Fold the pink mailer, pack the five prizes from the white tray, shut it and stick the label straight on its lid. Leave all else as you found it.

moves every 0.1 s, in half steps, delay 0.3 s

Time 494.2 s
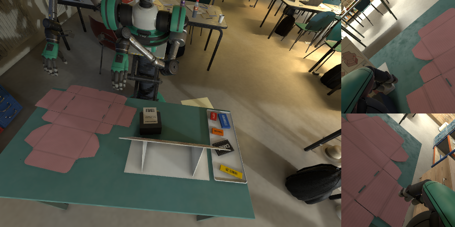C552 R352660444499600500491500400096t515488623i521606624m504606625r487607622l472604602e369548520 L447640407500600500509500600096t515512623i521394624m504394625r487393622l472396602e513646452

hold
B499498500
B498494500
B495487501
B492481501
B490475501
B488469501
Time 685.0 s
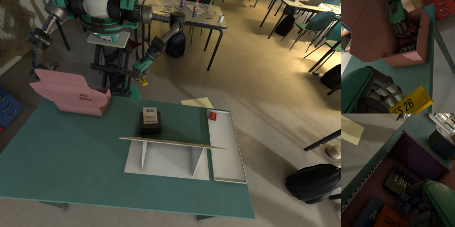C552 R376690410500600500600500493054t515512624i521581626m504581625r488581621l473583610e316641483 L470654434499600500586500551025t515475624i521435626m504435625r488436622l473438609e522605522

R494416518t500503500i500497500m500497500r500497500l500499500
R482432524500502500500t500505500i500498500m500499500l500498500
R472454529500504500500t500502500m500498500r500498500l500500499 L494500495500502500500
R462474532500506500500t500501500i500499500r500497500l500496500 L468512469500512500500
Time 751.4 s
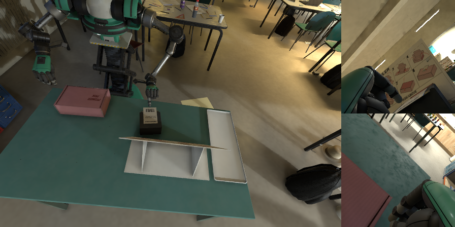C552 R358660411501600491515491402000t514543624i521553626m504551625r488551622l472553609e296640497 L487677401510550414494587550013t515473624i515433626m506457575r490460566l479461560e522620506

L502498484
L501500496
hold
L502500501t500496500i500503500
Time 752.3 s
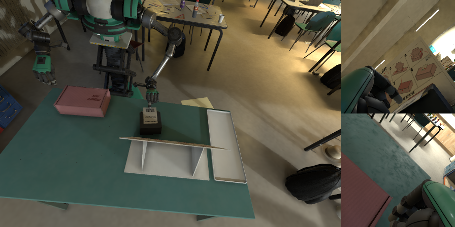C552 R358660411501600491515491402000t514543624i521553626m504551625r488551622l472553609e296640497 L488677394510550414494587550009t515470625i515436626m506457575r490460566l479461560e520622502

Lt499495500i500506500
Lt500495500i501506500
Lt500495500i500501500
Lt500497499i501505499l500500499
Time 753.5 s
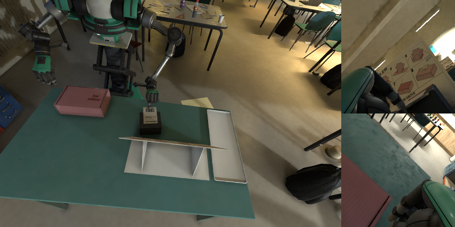C552 R358660411501600491515491402000t514543624i521553626m504551625r488551622l472553609e296640497 L488677394510550414494587549000t515460624i516446626m506456571r490460563l479461557e520622502

L498470516i502511496m500500497r500499497l500499498
L497458520
L497446518m500500497r500499498l500499498
L497438515
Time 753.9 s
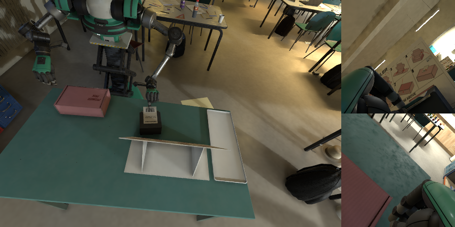C552 R358660411501600491515491402000t514543624i521553626m504551625r488551622l472553609e296640497 L488675395510550414494587550000t515459624i516447626m506456567r490460559l479460554e520621503

L498428513
L499424514t501493498i501508498m500499499r499499499l500499499
L499448512
L499480504
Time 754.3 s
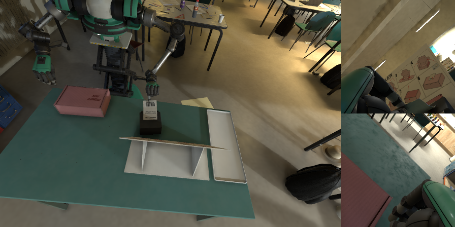C552 R358660411501600491515491402000t514543624i521553626m504551625r488551622l472553609e296640497 L488665399510550414494587550000t515459624i517449625m506456564r490459557l478459552e524616509

hold
hold
hold
hold
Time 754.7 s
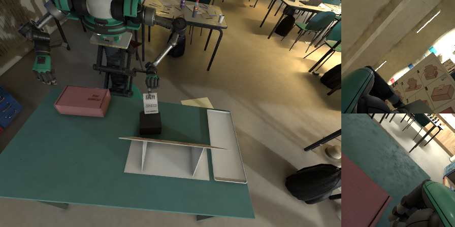C552 R358660411501600491515491402000t514543624i521553626m504551625r488551622l472553609e296640497 L487655401510550414494587550000t515460624i517449625m506455563r490458556l478458551e526612515

L454496506500500503500
L407494512499502504500
L383494514498504506500e482518447
L385494512500502507500t502491497i501506497r500499500e474518437
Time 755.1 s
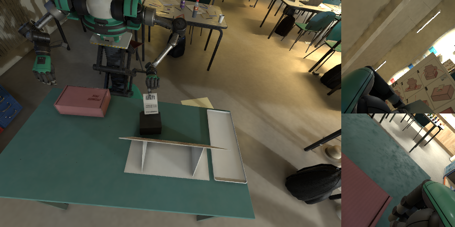C552 R358660411501600491515491402000t514543624i521553626m504551625r488551622l472553609e296640497 L488655401510550414494587550000t515460624i517449625m506455563r490458556l478458551e526612515

L386492511500502507500
L386494514500502507500
L388496515500504507500
R505500496 L386494514500504507500e449530431
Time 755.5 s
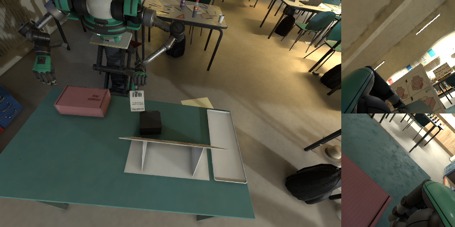C552 R358660411501600491515491402000t514543624i521553626m504551625r488551622l472553609e296640497 L466653403506550414491587549000t515460624i517450625m506455563r490458556l478458551e522616505

R533500475504504501500 L386494514498504506500e440530429
R564500450510508500500 L386492514498502506500e432532431
R584498435512510501500 L387494512500502507500e426536436
R582498438512510501500 L387494512500504507500e419534441
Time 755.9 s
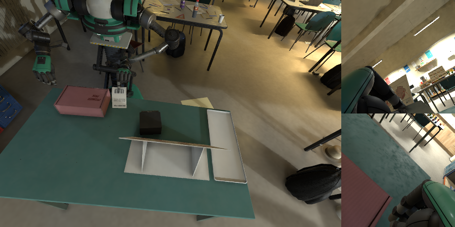C552 R359660411501600491515491402000t514543624i521553626m504551625r488551622l472553609e296640496 L443653406502550413487586550000t515461624i517450625m506455563r490457556l478458551e513622491

R554498463506506502500 L386500511e410534447
L387506509500502503500e404534452
L385510508e396532459
Ri500498499 L389514506t502491497i501504498e396530469
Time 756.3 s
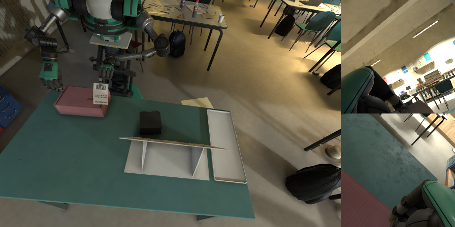C552 R373660399501600499509499400000t514543624i521553626m504551625r488551622l472553609e313638482 L419651409498549413484586549000t515461624i517450625m506455563r490457556l478458551e498629478

L412520505e413526484
L441530506e438524494
L471536509e467520501
L491538513e485518507
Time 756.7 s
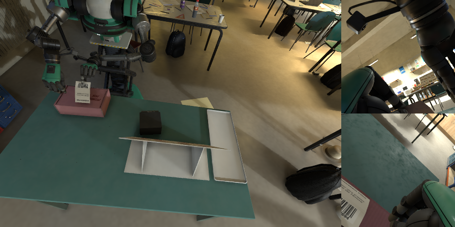C552 R375660398500600500508500400000t514543624i521553626m504551625r488551622l472553609e316638480 L395653410497550413483585549000t515461624i517450625m506455563r490457556l478458551e477636469

L501536516e496516509
L501532518e497514508
R500500500 L500534517
L501534516
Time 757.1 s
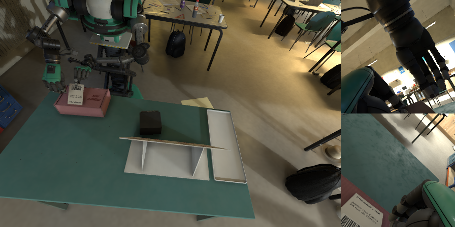C552 R376660398500600500508500400000t514543624i522553626m504551625r488551622l472553609e316638480 L387661412497550413483585550000t515461624i517450625m506455563r490457556l478458551e468640469

L501534516
L501532516
Ri500497499 L500520510
hold
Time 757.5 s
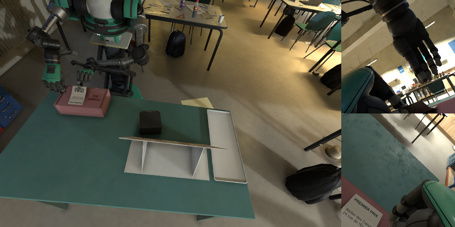C552 R376660398500600500508500400000t514543624i522553626m504551625r488551622l472553609e316638480 L387668415496550413484585550000t515461624i517450625m506455563r490457556l478458551e467644470

hold
hold
R535520510500508500500
R565540520500514500500
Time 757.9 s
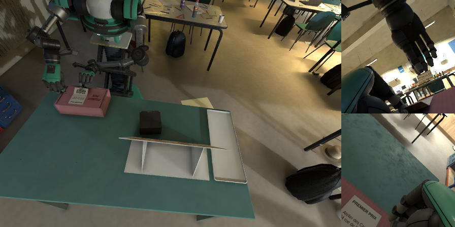C552 R376660398500600500508500400000t514543624i522553626m504551625r488551622l472553609e316638480 L387672417497550413483585549000t515461624i517451625m506455563r490457556l478458551e467646472

R562552520500514500500i499497499 Lt503490497i500503499
R536550511500508500500e520516503
R515548506e506512505
R505540504
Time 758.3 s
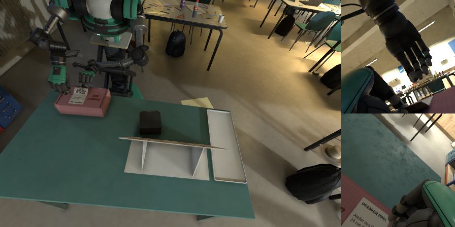C552 R382664399500600500503500400000t514543624i522553626m504551625r488551622l472553609e321640480 L387672417497550413484585550000t515461624i517451625m506455563r490457556l478458551e467646472

R502534501
R500528500
R499528502t502514494i499493497m500497498
Rt504525489i499487494m500494497
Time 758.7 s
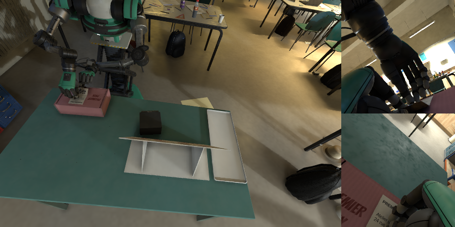C552 R387674401500600500500500400000t514543624i522553626m504551625r488551622l472553609e323643480 L387672417497550413484585550000t516461624i517450625m506455563r490457556l478458551e467646472

Rt505530485i498483492m501493496 L500500500500500500500t503489496
Rt505528486
Lt502492497i501503499
L500496500t500498500i500501500
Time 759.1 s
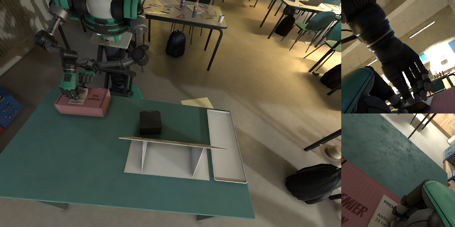C552 R387674401501600498500498400000t514545623i522551625m504551624r488551622l472553609e323644481 L387672417497550413484585549000t516461624i517450625m506455563r490457556l478458551e467646472

L500494500t500501500i500499500
L500494500t500502500i499498501
L500494500t500500499i500499500
L500492500t500500499i499497501
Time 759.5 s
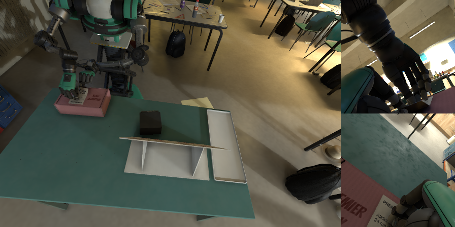C552 R387674400501600498500498400000t514548622i522550625m505551624r488551622l472553609e323644481 L387672417497549413484585549000t516461624i517449625m506455563r490457556l478458551e467646472

Rt505522489i497487494m500494497 L500492503t500502499i499496501
Rt503513494i499492497m499497499 L500492503t500507499i498489500m500501505r500501504l500501501
Rt502504497i500497499m499499500 L499492504t500509499i499489500m500501506l501502505
Rt502498500i502501501m499501501 L498494503t499507499i499492499m500501507r500503504l500502504
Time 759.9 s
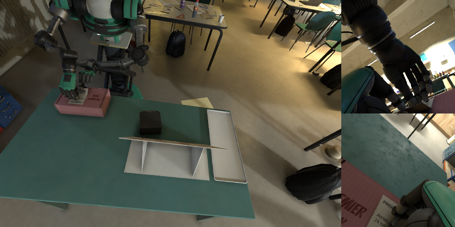C552 R387674400501600498500498400000t514548622i522550625m505551624r488551622l472553609e323644481 L387671417497550413484585549000t515465625i517448626m506455563r490457556l478458551e467646472

Rt503509496i500496499m500499500 Lt500504499m500500504r500501505l501502506
Rt504521489i499490495m501496498 Lt500502499m500499503r500501505
Rt505527486i498487493m501494497 Lm500500502r500499503l501500504
Rt505525487i497488494 Lt501500500m500500502r500500502
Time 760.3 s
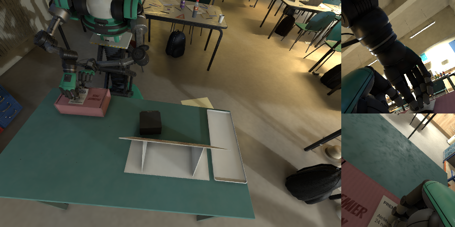C552 R387674400501600498500498400000t513545622i522550625m503551624r488551622l472553609e323644481 L388670417497549413483586549012t515475624i515438626m506457569r490459560l478460554e467645472

Lt501499500m500500502
Rt504519490 Lm500500502
Ri498489495 L499500502500500500500t501498500
Rm502493498 Lt500498500
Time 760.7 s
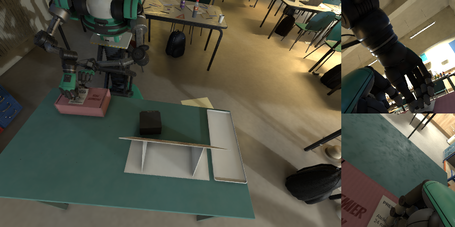C552 R387675400501600498500498400000t514553620i523546623m503551623r488551622l472553609e323644481 L387670417497549413483586549014t514476624i515437625m507456572r490459565l479461559e467645472

Lt500498500
Rt504513493i500492497m501495499 L498500499t500498500
Rt502505497i501497499m501497500
Rt501496500i501502501m500500501 L499500502
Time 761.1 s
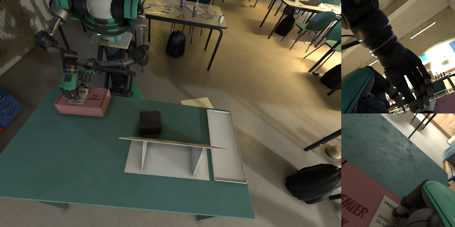C552 R387674401501600498500498400000t513553620i521547624m503551624r488551622l472553609e323644481 L388670418497549413483586549013t515474624i515437625m507456574r490460566l479461560e467645472

Rt499493501i500505502m500501502 L501500508t501499501
Ri501505502 L501500516e500498497
R498526503504502501500t499495501m500502502 L499500519e498498499
Ri502506502 L500500517e500504503
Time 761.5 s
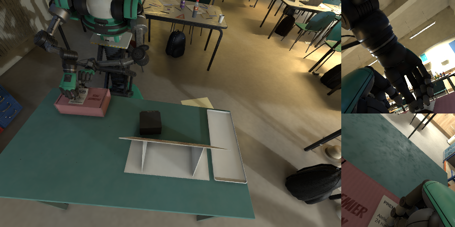C552 R387674401501600498500498400000t514552620i523546624m503551624r488551622l472553609e323644481 L387670418497549413483586549011t515473624i515437625m507456574r490460566l479461560e467645472

Rt498495501i502506503 L499502514t499498499e503510510
L502502511t499497499e504512508
Rt497495501i503507503
Rt497495501m499503503 Lt500499500
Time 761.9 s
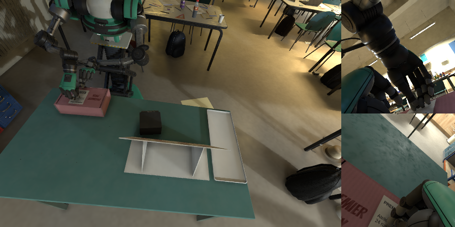C552 R387674401501600498499498400000t513550619i522546623m503551624r488551622l472553609e323644481 L387669422497549413484586549010t516472625i515437625m507456574r490460566l479461560e467646472

Rt497495500
Ri503508503
Rt496495500i504509503 L500502497
Ri504509503m499505503
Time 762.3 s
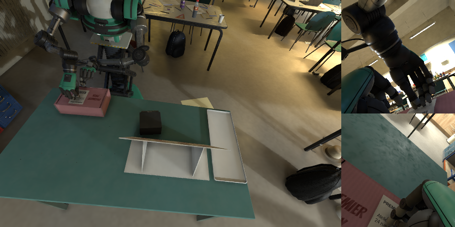C552 R387674401501600498499498400000t513549619i523545624m503550624r488551622l472553609e323644481 L387669424497549413483586549008t515470624i515437625m507456574r490460566l479461560e468647473

L499504494
hold
hold
L500502497
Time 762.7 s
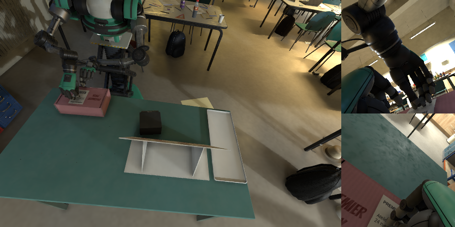C552 R387675401501600498499498400000t513547618i523544624m503549623r488551622l472553609e323644481 L387669423497549413483586549008t515469624i515437625m507456574r490460566l479461560e468647473

hold
L507500498t500501500i500499500
L540494497
L575486495t500502500i500498500
L596482491504502498500i500499500e595462512
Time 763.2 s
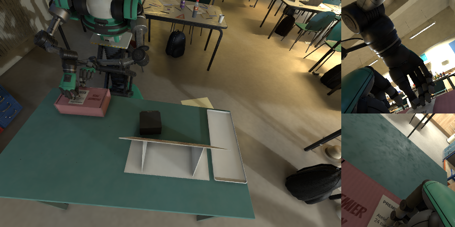C552 R387675401501600498499498400000t513547618i523544624m503549623r488551622l472553609e323644481 L387670423497549413483586549008t515469624i515437625m507456574r490460566l479461560e467647473

R500524503m498506504 L598480487508506496500t500502500i500498500e601450517
R500520503 L598478485512508494500e606442528
R500516503t497498500i504510503 L596478483513508492500t500502500i499498500e605440539
R502516504t497496501i504510503m498507504r500502500l500502500 L596478481514510491500t500502500e601434551
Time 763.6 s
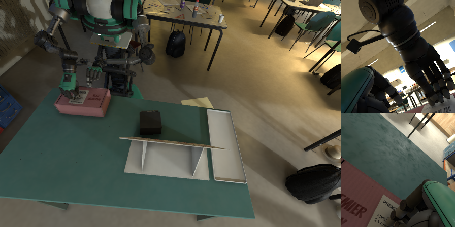C552 R387675401501600498499498400000t513547618i523544624m503549623r488551622l472553609e323644481 L397668423497550413484585549010t515471624i515435625m507456574r490460566l479461560e480643475

R501516506t497491501i504512503m498510504r500504500l500505500 L596480481517510490500t500503500i500497500e597432563
Rt496484502i504518504m498512503r499508500l500507500 L597478482517510490500i500498500e589432575
R501516506t496485503i504516504m498511504r500506500 L596476483517510490500t500502500i500497500e579436585
R499516504t499488502i502517502m499515503r500505500l500507500 L595478482517512490500e569438592
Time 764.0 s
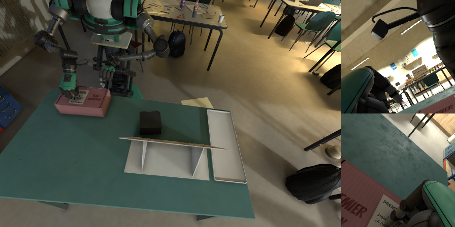C552 R387674401501600499499499400000t513547618i523545624m502549623r488551622l472553609e323643481 L417663420494557418491582557013t515473624i515434625m507456574r490460566l479461560e502630482

Rt502496502i499516500m499512503r500504500l500503500 L589480480516510492500
R499520502t503495502i499521499m500515502r500504500l500507500 L557488487509506494500
Rt503498502i498521499m501512502r500505500l500503500 L522496494
R498516503t502495501i495522498m504516502r500508500l500506500
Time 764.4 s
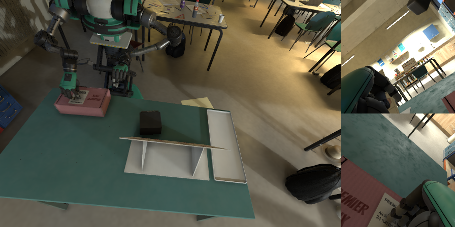C552 R387674402501600499499499400008t509532620i524552626m501558625r487558621l473561609e323644481 L440658417493568427503574568017t515476624i515430625m507456574r490460566l479461560e519617499

Rt503494502i494516498m504516502r500508500l500506500
R499516502t503491502i499502501m504515501r500506500l500506500
R499516504t503488503i502495503m503515501r500506500l500506500
Rt502492502i503499503m500509502
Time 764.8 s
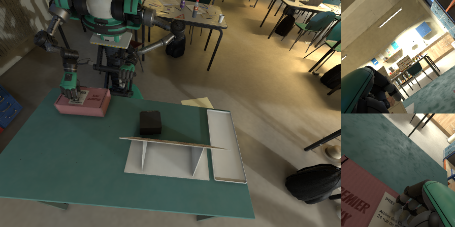C552 R387674402500600499499499400024t512529622i522572624m503564624r487563621l473566609e323644481 L447656416493571429507571570017t515476624i515430625m507456574r490460566l479461560e523613507

R501514506t500494500i502494501m498503501r500505500l500505500
R501516506t499499500i502499501m497503501
R501516506t500502499i501498500m498501500
R500516507t500502500m499500500r500502500l500502500
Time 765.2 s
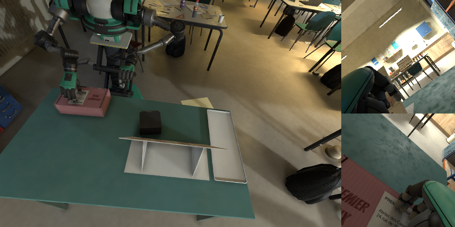C552 R387674403500600498499498400047t515519625i520582626m507581625r487573621l473575609e322644482 L447657416493570429507571570017t515476624i515430625m507456574r490460566l479461560e523613507

Rt500497500i501499499r500504500l500504500
R498516506t500494500r500505500l500505500
R500514507t500492500i501500500m500500501r500505500l500505500
R500514507t500489500i500502500m500502500r500505500l500505500
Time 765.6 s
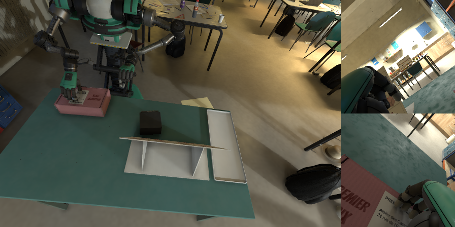C552 R387674403501600497499498400048t515519624i520582626m504582625r487576621l473578609e322645482 L447657416493570429507571570017t515476624i515430625m507456574r490460566l479461560e523613507

R500514507t500493500m500500501r500503500l500502500
R498514506t500495500i500505500m500503501r500505500l500504500
R498514506t500499500r501503500
R498514506t500496500i500507500m500506501r501505500l500505499
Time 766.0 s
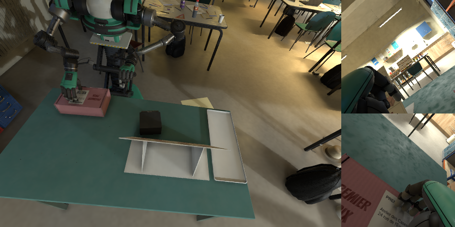C552 R387675404500600498499498400057t515511624i521583625m504584625r487582621l473585609e322645482 L447657415493571429507571570017t515476624i515430625m507456574r490460566l479461560e523613507

R499514504t500498500i500505500m500503501r500502500l500501500
R499514504t500494500i500509500m500507501r500505500l500504498
Rt500498500i500505500m500505501r500502500l500501499
R498514503t500494500i500509499m501510501r500506500l500505498
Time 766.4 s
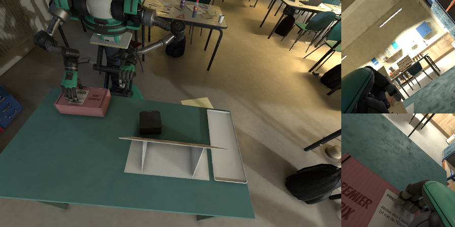C552 R387675405500600498499498400066t515507624i521587625m504588625r488587622l472590609e321645483 L447657416493570429507571570017t515476624i515430625m507456574r490460566l479461560e523613507

R498514503i500503500m501510502
Ri500500501m501511502l500503499
Ri500497501
R498514499m500509501
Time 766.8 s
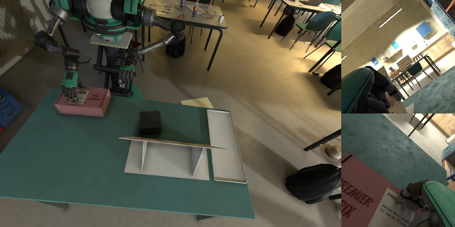C552 R387675406500600498499498400076t515502624i521596625m504591624r488592622l472593607e321645483 L447657416493570429507571570017t515476624i515430625m507456574r490460566l479461560e523613507

Rm500509501
Rm500510501
hold
Rm501510501
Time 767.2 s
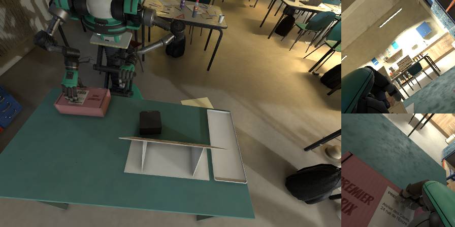C552 R387675406500600497499497400081t515498624i521595626m504593625r487595622l472596607e321645483 L447657416493570429507571570017t515476624i515430625m507456574r490460566l479461560e523613507

Rm501510501
R497512498m501510501 Lt500503500i500497500
R494494498 L505500496
R484474501504498501500m500510501 L511498495
R460460508500496500500m500503500 L512496497t501504500i500497500
R434456519496494499500t500502501i500501500m499504499r500501500 L512494501
R412460525493492500500t500508501i500498500m499500499e416486540 L510494503t500506500i500495500
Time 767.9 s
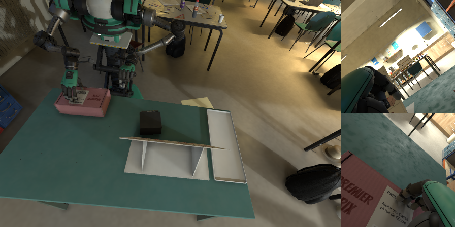C552 R386674406500600499499499400085t515498624i521595626m505602626r487595622l472596606e321645483 L448657415493571429507571570021t514478624i515427625m507456574r490460566l479461560e523613507

R403462528491490499500t500499500i500500499m500497499 L510494503t500503500i500498500
R398466527491490499500m500490500 L510496500t500505500i500495500
R398468527491490499500t501500500i500499500m500499500l500501500 L513498499t500502500i500498500
R398466527491490499500t500498500i500501500m500495500 L513496499t500506500i500494500
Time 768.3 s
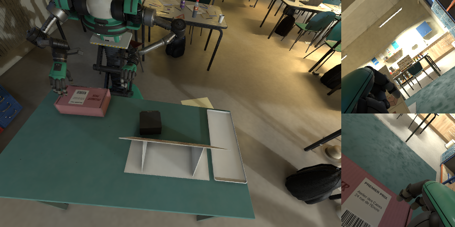C552 R372665410500600494504494400082t515503625i521594626m504605625r487596622l472596606e310643487 L450656415493571429507571570028t515483624i515423625m507456574r490460566l479461560e524612510

R400464529492490501500 L513496499t500502500i500498500
R400466529492492501500 L512494501t500507500i500494500
R407468526493492500500e434442581 L512496501t500505500
R441480516496494499500e458458554 L507498500i500496500
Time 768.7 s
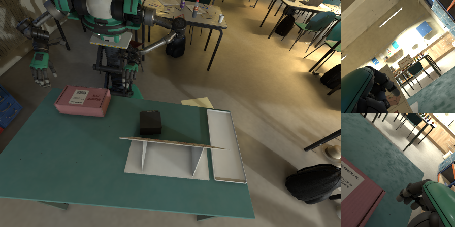C552 R351658415502599487511487401082t515499625i521595625m504598625r487596622l472596606e291638502 L453655415493571430507571570035t515488624i515419625m507456574r490460566l479461560e525611512

R476492505498498499500
L501500498
R501500498
hold
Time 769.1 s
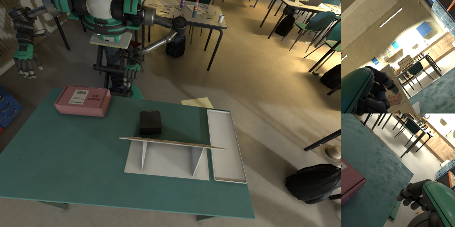C552 R336652420503598483516482403083t515498625i521596625m504596625r487596622l473596607e279628516 L454654415493571429507571570042t515493624i515414625m507456574r490460566l479461560e526611514

hold
L499498502
L499498504
L500498503
